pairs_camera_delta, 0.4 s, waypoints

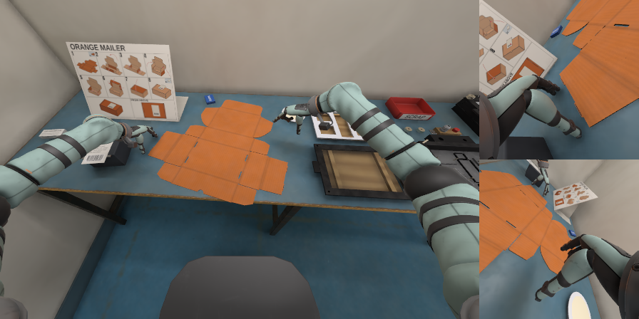R 176 -126 627, -12 49 86, -86 -49 16, 61, tips 13 -11 103, 13 89 104, 5 37 62. L -377 -68 693, 0 56 83, -25 81 -54, 80, tips 13 7 104, 18 -86 105, 3 -86 105. Base. Head 0 46. Camera 552, 0 -56 -83

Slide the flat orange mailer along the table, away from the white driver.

R: position x=+0 y=+0 z=-1 grip=-1 thumb thumb_x=+0 thumb_y=+0 thumb_z=+0 index index_x=+1 index_y=+0 index_z=+0 middle middle_x=+0 middle_y=-1 middle_z=+0 | L: position x=+11 y=+7 z=+3 rotation rx=+0.0 ry=-0.1 rz=+0.1 grip=-1 thumb thumb_x=+0 thumb_y=+0 thumb_z=+0 index index_x=+0 index_y=+0 index_z=+0 middle middle_x=+0 middle_y=+0 middle_z=+0 | base forward=+0 left=+0 turn_left=+0.0
